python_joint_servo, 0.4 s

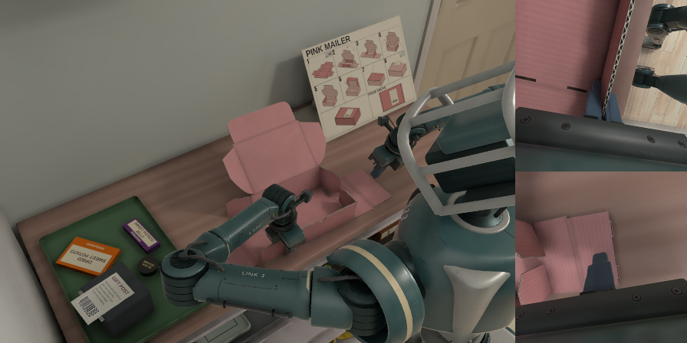R joints 111 59 -124 123 -104 59 68, 432 -229 53, 30 9 -95, 0 -100 -9, 0. L joints 84 47 -98 121 -99 68 -19, 380 118 21, 5 -22 -97, -100 5 -6, 3. Torso joints 372. Base. Camera -245 635 1021, 61 -41 -68, -56 -83 0
right.servo_j([1.933, 1.025, -2.163, 2.148, -1.819, 1.027, 1.187])
right.gripper.move(0.000)
left.servo_j([1.471, 0.828, -1.718, 2.105, -1.722, 1.190, -0.336])
left.gripper.move(0.003)
torso.move(0.372)
base.move(0.000, 0.000, 0.000)

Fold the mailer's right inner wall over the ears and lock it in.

right.servo_j([1.789, 1.049, -2.142, 2.152, -2.145, 1.096, 1.345])
left.servo_j([1.445, 0.829, -1.735, 2.087, -1.734, 1.171, -0.346])
left.gripper.move(0.000)
torso.move(0.370)
